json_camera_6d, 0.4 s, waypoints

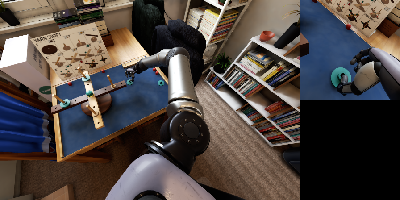R -157 -156 817, -28 69 67, -68 -63 37, 19, tips 14 17 90, 14 62 92, 5 36 62, -8 33 55. Base. Head -52 59. Camera 668, 0 -51 -86
{"arm": {"position": [-0.157, -0.156, 0.817], "rotation": [-0.678, 0.350, -0.646, -0.681, -0.629, 0.374], "gripper": 0.019, "thumb": [0.014, 0.017, 0.090], "index": [0.014, 0.062, 0.092], "middle": [0.005, 0.036, 0.062], "ring": [-0.008, 0.033, 0.055]}, "base": [0.000, 0.000, 0.000], "head": [-0.902, 1.033]}

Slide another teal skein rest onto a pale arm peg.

{"arm": {"position": [-0.156, -0.139, 0.844], "rotation": [-0.678, 0.350, -0.646, -0.681, -0.629, 0.374], "gripper": 0.019, "thumb": [0.014, 0.017, 0.090], "index": [0.014, 0.062, 0.092], "middle": [0.005, 0.036, 0.062], "ring": [-0.008, 0.034, 0.054]}, "base": [0.000, 0.000, 0.000], "head": [-0.902, 1.031]}
